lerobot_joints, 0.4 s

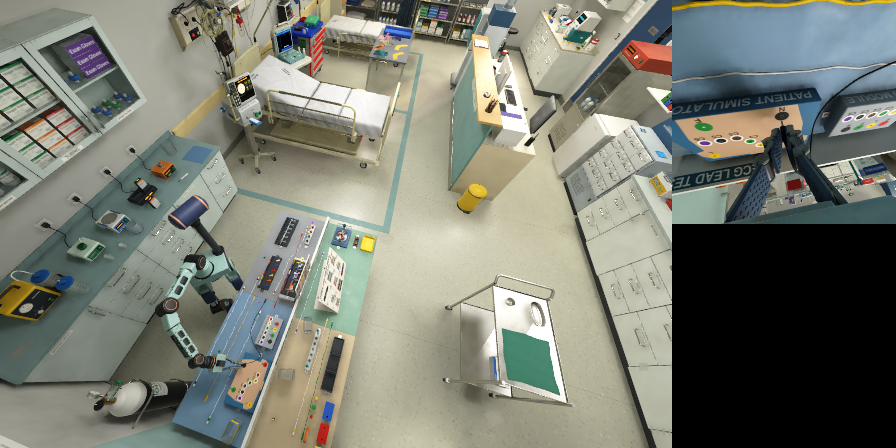R joints 32 65 41 67 2 42 -75, 745 28 945, 34 54 -77, -84 54 1, 10. Torso joints 400. Base. Camera 1061 474 2764, -45 30 -84, 48 88 5
{"j1.pos": 31.9, "j2.pos": 65.5, "j3.pos": 40.8, "j4.pos": 66.6, "j5.pos": 2.2, "j6.pos": 41.7, "j7.pos": -74.8, "grip.pos": 7, "t1.pos": 400.3, "forward.pos": 0.0, "left.pos": 0.0, "turn_left.pos": 0.0}

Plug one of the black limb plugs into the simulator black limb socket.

{"j1.pos": 31.9, "j2.pos": 66.9, "j3.pos": 40.9, "j4.pos": 66.3, "j5.pos": 2.3, "j6.pos": 41.3, "j7.pos": -75.3, "grip.pos": 0, "t1.pos": 400.3, "forward.pos": 0.0, "left.pos": 0.0, "turn_left.pos": 0.0}
